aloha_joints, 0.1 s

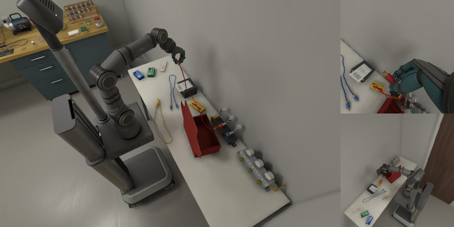R joints -19 -8 -2 98 -13 58 24, 452 105 404, -4 2 -100, 100 -4 -4, 7, tips 13 29 104, 19 50 106, 5 47 105. Torso joints 576. Base. Camera 87 -610 1042, 22 54 -82, 89 -45 -6
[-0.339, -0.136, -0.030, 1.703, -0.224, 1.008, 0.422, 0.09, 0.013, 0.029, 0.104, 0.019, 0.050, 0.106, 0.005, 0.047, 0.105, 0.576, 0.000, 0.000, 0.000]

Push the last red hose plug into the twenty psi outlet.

[-0.333, -0.181, -0.029, 1.737, -0.237, 1.036, 0.433, 0.00, 0.014, 0.045, 0.099, 0.018, 0.041, 0.103, 0.004, 0.039, 0.101, 0.576, 0.000, 0.000, 0.000]
